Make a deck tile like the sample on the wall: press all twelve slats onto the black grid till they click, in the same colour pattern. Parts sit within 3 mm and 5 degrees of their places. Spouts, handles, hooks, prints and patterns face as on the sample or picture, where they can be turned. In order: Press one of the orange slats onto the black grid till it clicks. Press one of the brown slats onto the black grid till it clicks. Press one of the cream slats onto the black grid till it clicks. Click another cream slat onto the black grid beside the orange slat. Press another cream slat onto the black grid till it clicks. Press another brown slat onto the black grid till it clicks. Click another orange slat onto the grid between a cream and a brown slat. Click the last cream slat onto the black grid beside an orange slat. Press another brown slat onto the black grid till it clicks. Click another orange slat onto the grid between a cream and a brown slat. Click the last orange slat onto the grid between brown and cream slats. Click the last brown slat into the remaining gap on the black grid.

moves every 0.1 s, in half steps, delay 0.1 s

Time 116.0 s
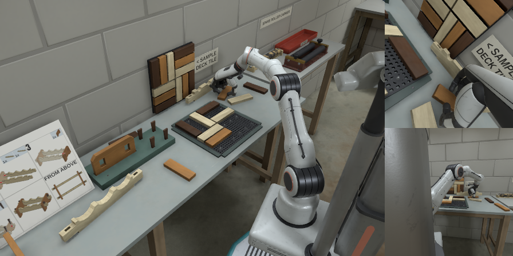C538 R545732628505599511409500542022t523535656i524593656m508562603r486557592l469556583e591654511

Rm500500498
Rt500505498i500496499l500500499
Ri500495498r500500499
Rm500500499l500500499
Rt500506498i501494498r500500498
Rt500507498m500501498l500500499
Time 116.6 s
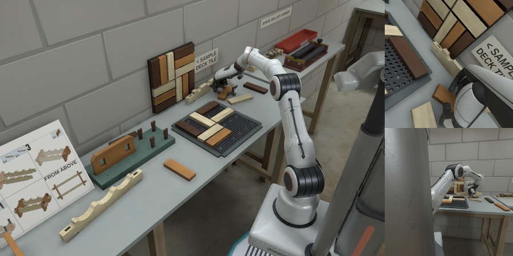C538 R545732628505599511409500542021t523535655i524592656m509562600r486558589l470556580e591654511

R501496496i501493498l500500499
R500480492t500508498m500500498r499501498l501500498
R495460485t501510498i502491497
R487450465500506500500t501511497i502490496m500500498
R479452445500512502500
R473462425498514502500t501511496i501488495r500501499l500501499
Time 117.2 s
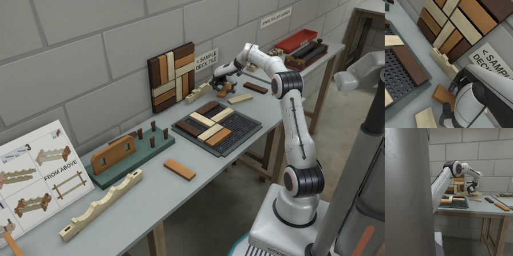C538 R543724622505599510410500545021t523535655i525592657m509562597r486558587l470556578e591650507

R469474414498516500500
R466486409498518500500t501513496i502487495m500500499r500501498l500501499
R464490407496518501500
R466496409496516501500t501514495i502486494m501500498l501500499
R466498409496516501500
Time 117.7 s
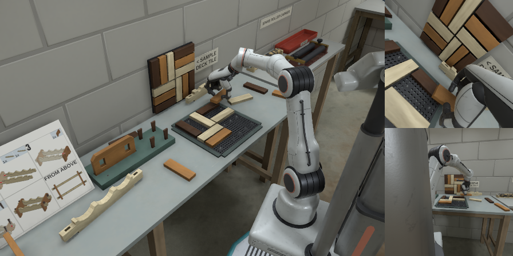C538 R534720599505600508419499559021t523535656i524592657m509562596r486559585l469558577e590634485

R472502419498514502500t502515495i503485493m500500498r500500498l501500499
R476506430498512502500
R481508445498510502500t501517494i503484492m500501499r500501498l500500499
R486508460498508500500
R492504478498504500500
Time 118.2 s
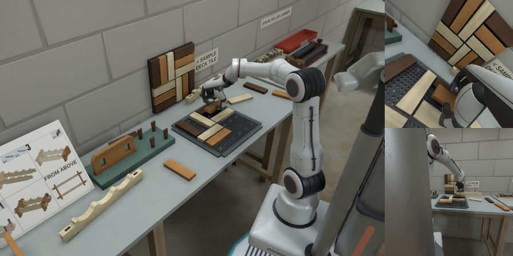C538 R527722580504600506427499568021t524535656i525592657m509563593r486559583l469558576e592628468

Rt501518493i503482491m500500498r500501499l501501499
hold
Rt502520493i504481491r500501498l501501498
hold
Rt502521493i504480490m500501499l500500499
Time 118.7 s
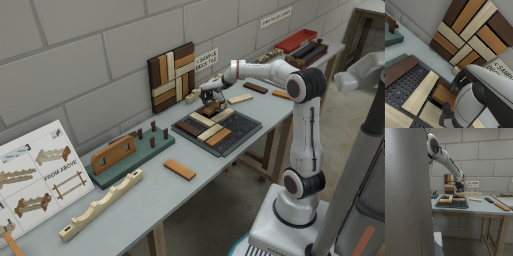C538 R526722578504600505428500569021t524535656i525591657m509563591r486561581l470559574e592627467

hold
Rt502522492i503479489m500501498r499500499l500500499
hold
hold
R500508500500502500500
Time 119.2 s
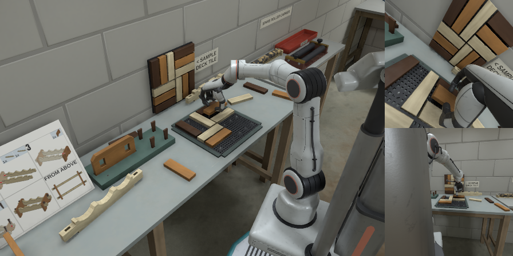C538 R526722578504600505428500569022t524535656i525591657m509564589r485560580l469559573e592627467

R502518502
R502522500500502502500
R502520500502504502500
R500518498
R500514498
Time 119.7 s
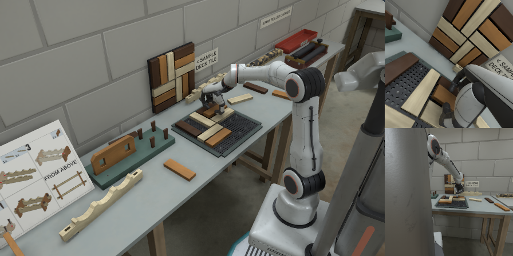C538 R526727579503600505430499571022t524535656i525591657m509564589r485560580l469559573e592628468

R500508498
hold
hold
R502500498t501511496i502489495
Rt500499500i500499500
Ri500501500
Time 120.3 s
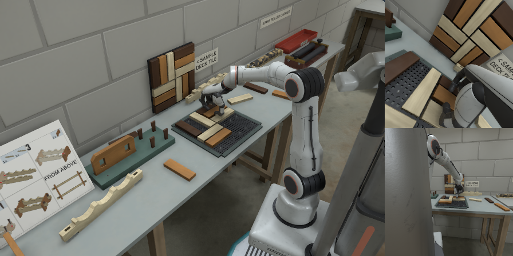C538 R526728579503600505430499571022t524535656i525591657m509564589r485560580l469559573e591628468

Rt500498500i500502500
Rt500497500i500503500
R500498500t499496500i499504500
R500492500t499495500i498508500m500498506r500499502l500499502
R502488500t500507499i499497500m499498516r500497514l501497512
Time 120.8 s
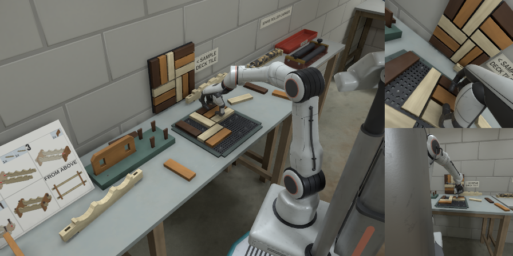C538 R526728579503600505430499571027t523532656i525595657m509564589r485560580l469559573e591628468

R505490503500498502500t501509499
R509496506498498502500t502512499i501494500
R512498509496498501500t501504500i501496500m500500503l501500502
R512498509497498504500t500501500
R513500507497498504500t499500500
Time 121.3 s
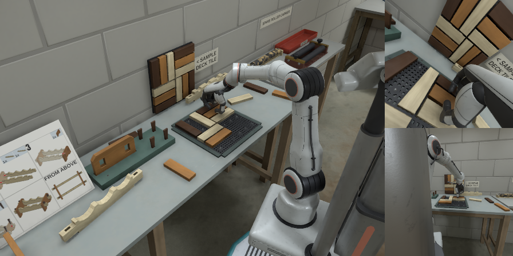C538 R528727580502600503428499570014t525542655i525591657m508562605r486557594l470556585e592628469

R512500509t500502500
R511500508498498502500t500499499i500498499
R511500506t500502499i500495498m500500498r500500499l500500499
R507506504498500502500t500502500i499499500m500501500r500499500l500499500
R504514501t500503499i500498499r500500499l500500499
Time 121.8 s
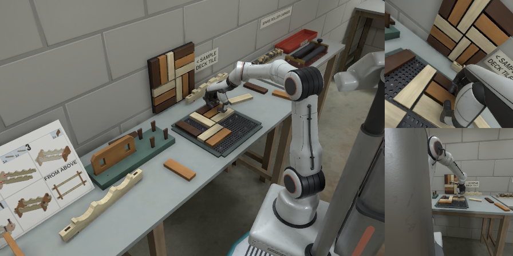C538 R531728583500600501427500569010t524543654i525587656m509561604r486557593l470556584e592629472

R500520498t500502500i500502500m500500501r500500501l500500501
R500522498i500502501m500500501
R501528496t500499501
R501532496t500502500i499499501m500500499r500500499l501500499
R501532496t501504500i500497500m500500495r500500496l501501496
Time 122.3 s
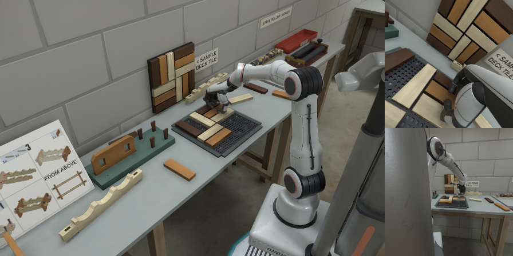C538 R531729583499600501428498569009t524544653i526587654m509562605r486557594l469555585e592629473

Rt501508499i501494499
Rt501509499i501493499m500500495r500500496l501501496
Rm500500496r500500496l501501496
Rt501506500i500498501m500500496r500501496
R501516496t500501502i499501503m500500496r500501496l500501497
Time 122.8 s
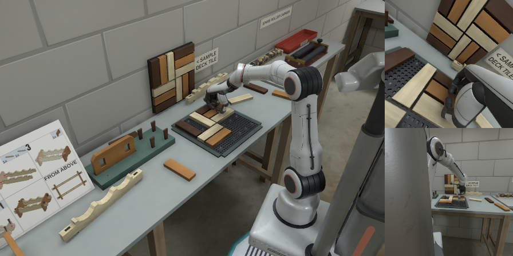C538 R531730583499600501428498569000t525550650i526582652m509562598r486557588l470557579e592629473

R501496494t500499502i499503503m500500496r500501496l500501497
R508476502500502498500t500497502i499504503m500500496r500501496l500501497
R518456514500508498500t500496502m500501497l500501497
R537454530500512500500t499496502i499503502m500501499r500501499l500500499
R555472548500516500500t499491503i499508503m500500505r500499503l501498503
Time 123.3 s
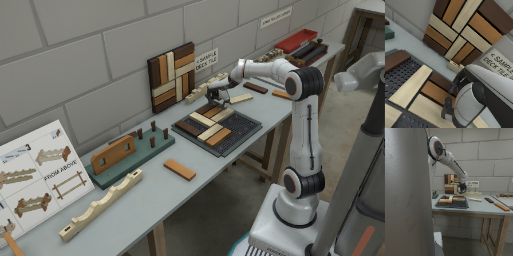C538 R535723586500600501431499573006t525548653i525586655m509563592r486559582l469559574e593629472

R569492561498518500500t498485504i497515504m500498510r500499506l500498504
R572498566500520500500t499485504i498515503m500498511l501498508
R573500564500520498500t499490502m500500508
R571500562500518498500r500500503l501499506
R567502559502516498500r500500503l500500503
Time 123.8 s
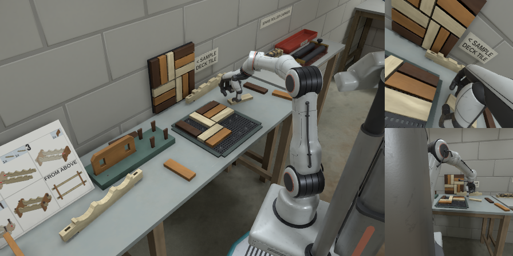C538 R554722604500600499445501584030t523531658i523603659m509561605r486558589l470556583e595632481

R560504553502516498500r500500503
R549506541502514498500r500500503
R535508530502510498500
R521506519502506500500
hold
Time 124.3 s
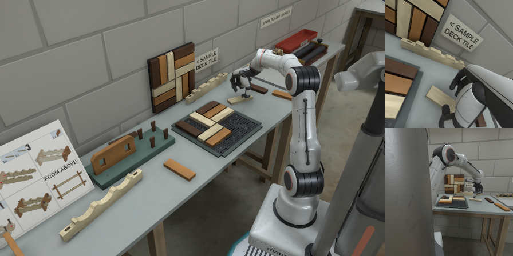C538 R566724614500600499455500589031t523530658i523603659m509561605r486557593l469556585e597635488

R502500498
hold
hold
hold
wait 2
R498498498
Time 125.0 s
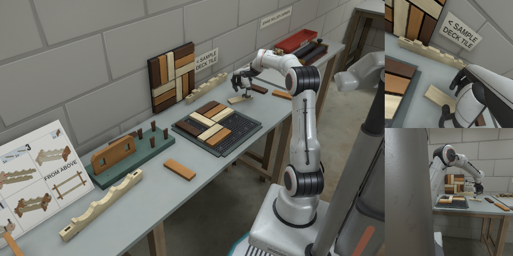C538 R566724615500600500455500589031t523530658i523603659m509561605r486557593l470556585e597635488

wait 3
R493510494
R488522491
R489526492
R495524495
R497520495
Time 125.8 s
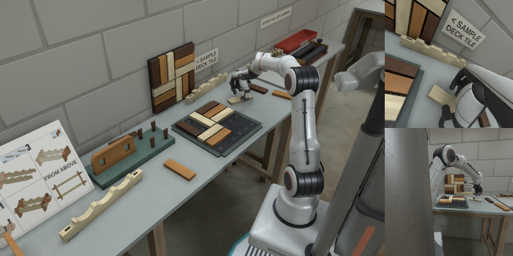C538 R564729614500600500455500589031t523530658i523603659m509561605r486557593l470556585e597636489

R498514498t501503497i501497497
R498506498t501508497i501492497
R500504498t501511498i501489498
R500500498t501509499i500494499
Rt500499501i500499500
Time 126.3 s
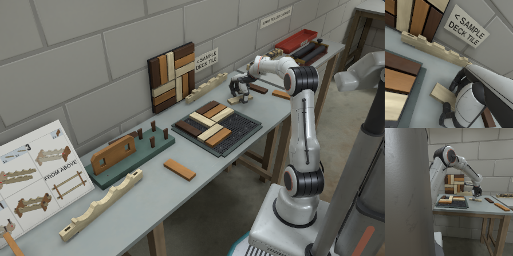C538 R564732614500600500455500589020t524538655i524595657m509561605r486557593l470556585e596636489

Rt500497500i501496498m500500499r500500499l501500499
Rm500500497r500500497l501500497
Rt500502498i501493499m500500496r500500496l501500496
Rt500504498m500500496
Rt500505498r500501498l500501498
